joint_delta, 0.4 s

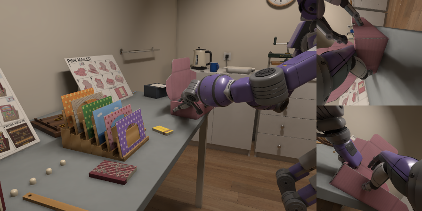R joints 49 0 -53 104 -58 -78 60, 544 26 880, 67 -19 -72, 71 -14 69, 57, tips 14 10 125, 21 82 126, 4 82 125, -13 83 122. L joints 91 39 -76 76 115 -29 -117, 656 77 830, 75 -23 -62, 27 96 -3, 3, tips 13 -38 123, 20 -56 124, 4 -56 125, -13 -57 121. Torso joints 380. Base. Camera 400 1109 1146, 31 -91 -27, -95 -32 0

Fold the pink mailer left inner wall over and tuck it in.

R481544521603524480442485t501510499i500493499m500495499r500496500 L463492527486517507436497t506469484i499515493m501510496r501504499 T499 B500500500
